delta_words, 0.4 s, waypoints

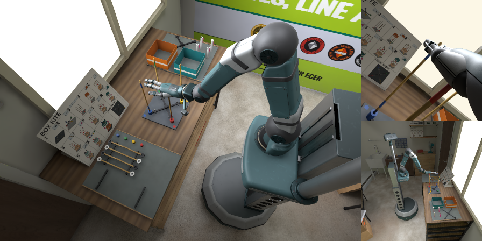R -111 815 568, -37 91 21, -79 -42 44, 30, tips 55 103 74, 27 143 97, 4 153 102. Base. Camera 1076, -3 88 48, 100 3 0

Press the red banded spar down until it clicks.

R left 18 up 31 away 13 cw 1 tipleft 1 open 1t500500500i500500500m500500500 B500500500
